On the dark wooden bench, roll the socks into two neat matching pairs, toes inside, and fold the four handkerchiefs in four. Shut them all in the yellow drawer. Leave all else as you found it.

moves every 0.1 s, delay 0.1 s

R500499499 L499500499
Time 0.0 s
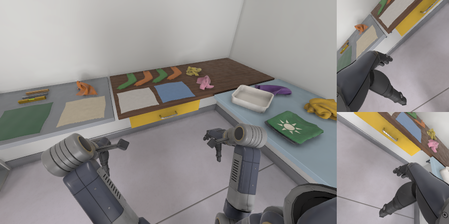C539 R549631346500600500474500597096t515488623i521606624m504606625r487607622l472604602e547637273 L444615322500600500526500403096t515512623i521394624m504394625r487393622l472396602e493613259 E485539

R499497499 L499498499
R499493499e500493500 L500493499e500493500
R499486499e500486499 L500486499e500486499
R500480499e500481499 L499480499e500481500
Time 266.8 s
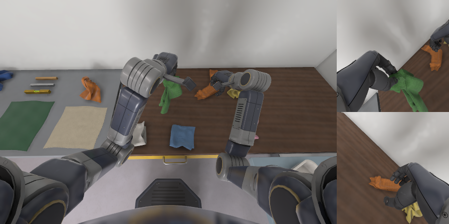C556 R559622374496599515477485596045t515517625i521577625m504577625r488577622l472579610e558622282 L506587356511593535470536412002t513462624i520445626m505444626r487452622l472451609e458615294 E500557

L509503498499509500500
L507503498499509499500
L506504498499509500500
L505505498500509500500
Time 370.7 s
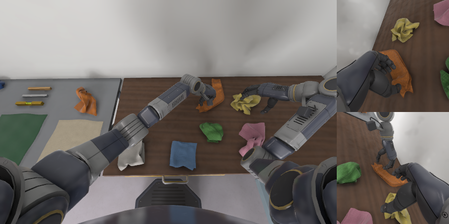C558 R594623335489599510428485568085t515497624i521597625m504597625r487597622l472596606e579622272 L554654362506600504415507448040t515481624i521425625m504426625r487425622l472423609e471607295 E500557

hold
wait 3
R498498499 L498499498
L497499498
hold
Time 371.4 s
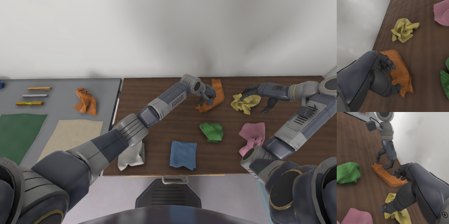C558 R594623335489599510428485568085t515497624i521597625m504597625r487597622l472596606e579622273 L554654361506600504415507448040t515481624i521425625m504426625r487425622l472423609e470607295 E500557

hold
L499499499
hold
L499501499
L499503499
L499505499
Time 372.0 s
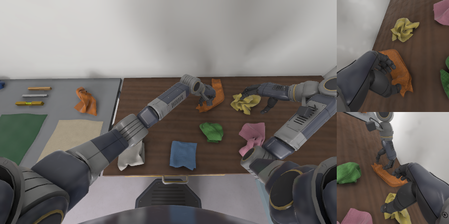C558 R594623335489599510428485568085t515497624i521597625m504597625r487597622l472596606e579622273 L554655361506600504415507448040t515481624i521425625m504426625r487425622l472423609e470607295 E500557

L499506499
L499508498
L500509498
L500509499
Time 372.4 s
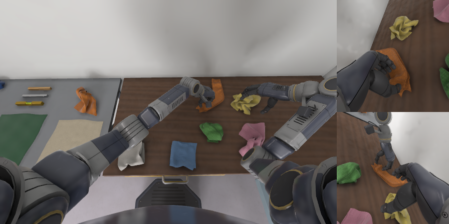C558 R594623335489599510428485568085t515497624i521597625m504597625r487597622l472596606e579622273 L554659361506600504415507448040t515481624i521425625m504426625r487425622l472423609e471608294 E500557

L499509499
L499508499
L499508499
L499505499
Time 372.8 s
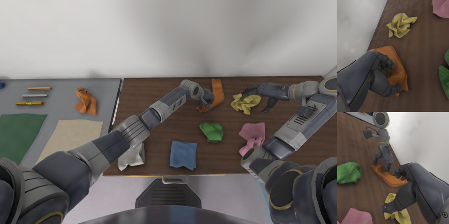C558 R594623335489599510428485568085t515497624i521597625m504597625r487597622l472596606e579622273 L554663361506600504415507448040t515481624i521425625m504426625r487425622l472423609e472608294 E500557

L499503499
hold
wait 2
L499500499
L499501499
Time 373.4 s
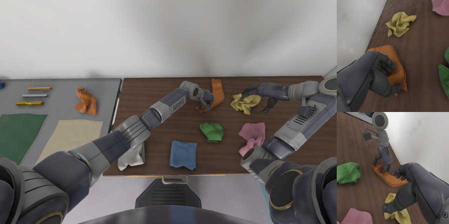C558 R594623335489599510428485568085t515497624i521597625m504597625r487597622l472596606e579622273 L554664362506600504415507448040t515481624i521425625m504426625r487425622l472423609e472607294 E500557

L499502499
hold
L499502498
L499503499
hold
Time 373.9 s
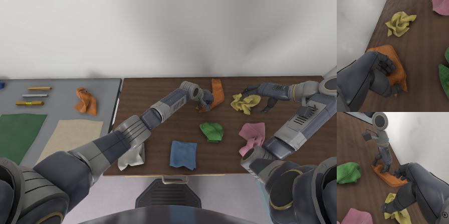C557 R593621336489599510429485568085t515497624i521597625m504597625r487597622l472596606e577620274 L553662363506600504414507449041t514481624i521425625m504426625r487425622l472423609e471605296 E500557

L498503498t501499500
hold
L498504499t501499501
hold
hold
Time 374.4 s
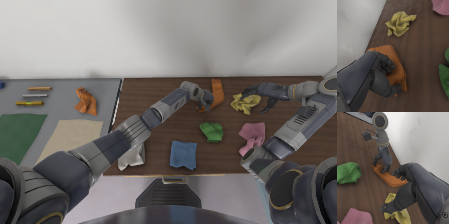C557 R593621336489599510429485568085t515497624i521597625m504597625r487597622l472596606e577620274 L553662363506600504414507449041t515481624i521425625m504426625r487425622l472423609e471605296 E500557

hold
hold
Lt500498500
L498504498
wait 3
Lt500494499i500504500m500504500r500505500l500505500
L499504499i500505500m500505500
L500503499t500494500i500505500m500505500r500505500l500505500
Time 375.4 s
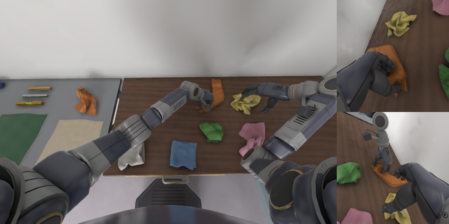C557 R593621336489599510429485568085t515497624i521597625m504597625r487597622l472596606e577620274 L553662363506600504414507449036t515479624i521427625m504428625r487428622l472426609e471605296 E500557

L501503500i500505500m500505500r500506500l500505500
L501503500t501497500i500505500m500505500l501505500
L501503500t501495500i500505500m500505500r500506500l501505500
L501503500i500505500m500505500r500506500l500505500
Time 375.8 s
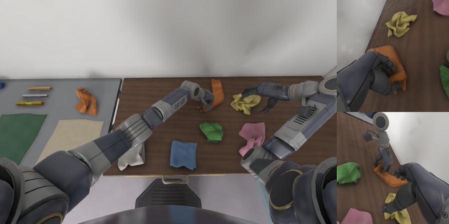C557 R593621336489599510429485568085t515497624i521597625m504597625r487597622l472596606e577620274 L554662364506600504414507449026t515475624i521434625m504434625r487435622l472432609e473604297 E500557

L501503500t500495500i500505500m500505500r500506500l500505500
L500504499t500495500i500506500m500505500r500506500l500505500
L500504499t500495500i500506500m500505500r500506500l500505500
L501504499t500495500i500506500m500505500r500506500l500505500
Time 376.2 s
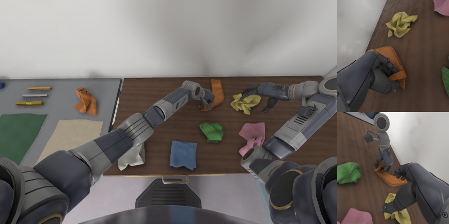C557 R593621336489599510429485568085t515497624i521597625m504597625r487597622l472596606e577620274 L555662364506600504414507449015t514470625i521440626m504440625r487442622l472439609e474603297 E500557

L501504500t501495500i500506500m500505500r500506500l500505500
L500504500t501494500i500507500m500505500r500506500l500505500
L500505499t501494500i500507499m500505500r500506499l500505500
L500505499t501493500i500507498m500505500l500505500
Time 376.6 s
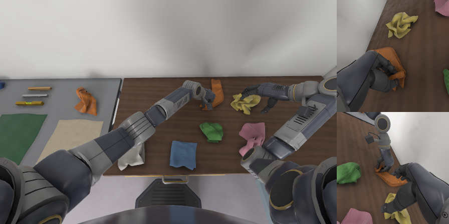C557 R593621336489599510429485568085t515497624i521597625m504597625r487597622l472596606e577620274 L556662365506600504414507449005t514466625i521447626m504446626r487450622l472445609e475601298 E500557

Lt501497499i500506498m500506500l500505500
L498505498t501494498i499503499m500501499r500501500
L498504498t502478493i498511496m501505497
Lt505464485i498518492m501508495
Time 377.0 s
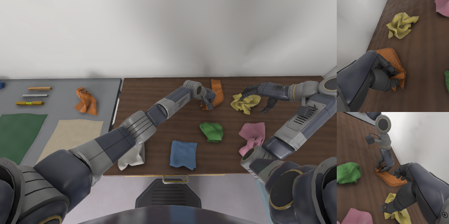C557 R593621336489599510429485568085t515497624i521597625m504597625r487597622l472596606e577620274 L557662365506600504414507449002t514467625i521449626m504449626r487453621l472451609e476601298 E500557

Lt507456477i498524488m501512494
hold
L497504498
Lt507457476
